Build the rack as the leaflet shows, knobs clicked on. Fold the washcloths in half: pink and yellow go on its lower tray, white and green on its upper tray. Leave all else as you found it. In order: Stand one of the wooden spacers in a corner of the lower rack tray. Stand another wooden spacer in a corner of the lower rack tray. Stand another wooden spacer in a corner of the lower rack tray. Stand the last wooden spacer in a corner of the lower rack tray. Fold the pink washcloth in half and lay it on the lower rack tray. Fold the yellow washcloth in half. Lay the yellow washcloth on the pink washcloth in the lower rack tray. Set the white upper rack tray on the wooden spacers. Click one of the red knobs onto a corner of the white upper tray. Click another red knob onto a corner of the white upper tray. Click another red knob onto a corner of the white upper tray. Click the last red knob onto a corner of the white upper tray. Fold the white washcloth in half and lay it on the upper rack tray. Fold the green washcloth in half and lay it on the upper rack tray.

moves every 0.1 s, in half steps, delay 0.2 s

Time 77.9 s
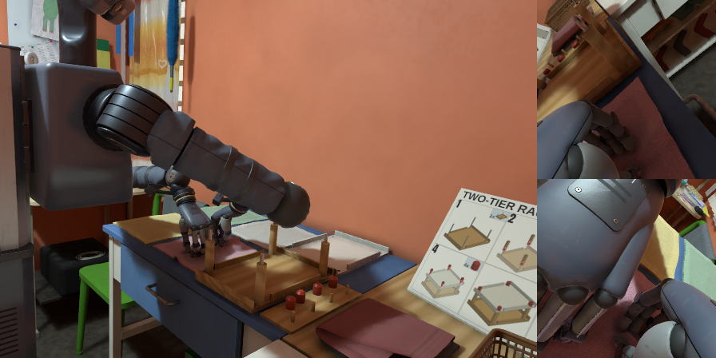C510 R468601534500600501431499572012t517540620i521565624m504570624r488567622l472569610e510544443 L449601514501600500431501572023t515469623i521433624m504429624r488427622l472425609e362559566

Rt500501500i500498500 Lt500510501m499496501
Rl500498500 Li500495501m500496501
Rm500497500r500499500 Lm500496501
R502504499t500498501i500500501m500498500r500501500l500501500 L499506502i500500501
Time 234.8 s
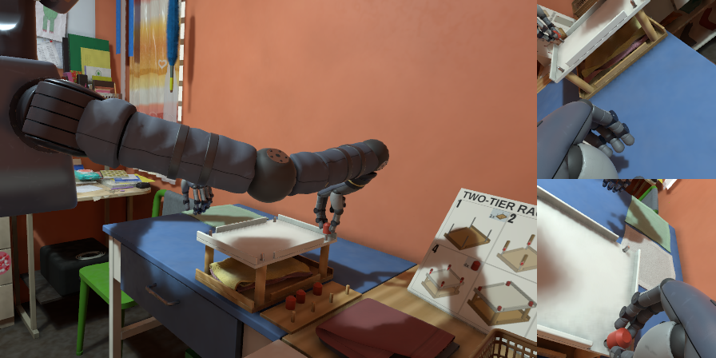C510 R541567487500600500447500585015t515532624i523562625m506560626r490543556l478542551e499525416 L441580554500600500429500571035t515478624i521428625m504428625r488427622l473426609e349527563

R498506501
R498506501
R500506500
R500508500
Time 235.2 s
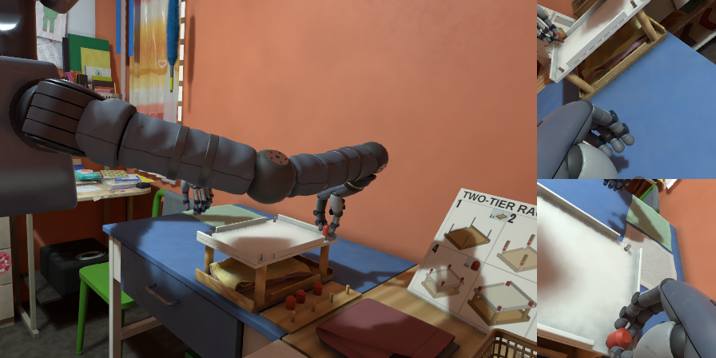C510 R540569487500600500447500585015t515532624i523562625m506560626r490543556l478542551e499526416 L441580554500600500429500571035t515478624i521428625m504428625r488427622l473426609e349527563

R500508500t499507498i500497500l500500501
R500506500
R500506500
R500506500
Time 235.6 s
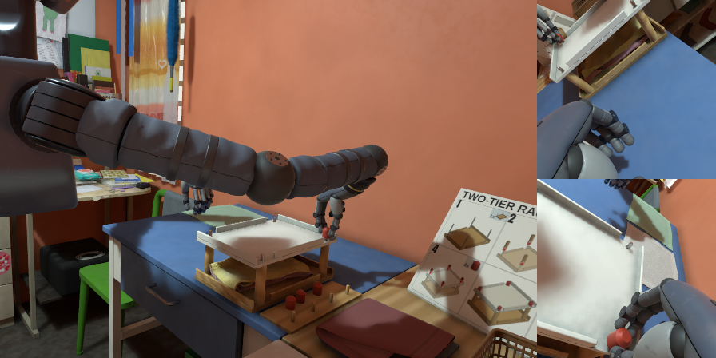C510 R540570487500600500447500585015t515532624i524563625m506560626r490543556l478542551e499526416 L442580554500600500429500571035t515478624i521428625m504428625r488427622l473426609e349527563

R500506500
R500506500
R500508500
R500510500
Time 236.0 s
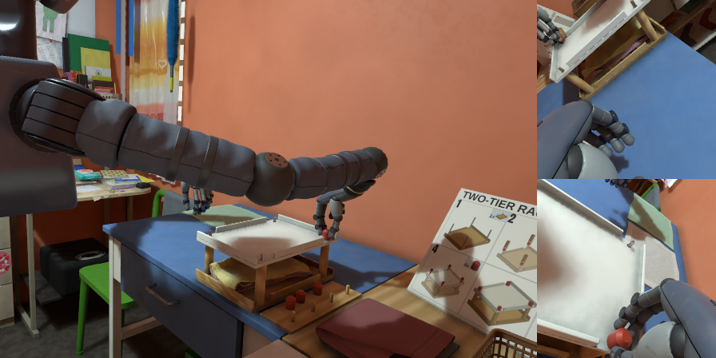C510 R540571487500600500447500585015t515532624i524562625m506560626r490543556l478542551e499527416 L441580554500600500429500571035t515478624i521428625m504428625r488427622l473426609e349527563

R500510500t500507498i499497499m500495498l501500500
R500500500t501508498i499496499
Rt501509498
hold
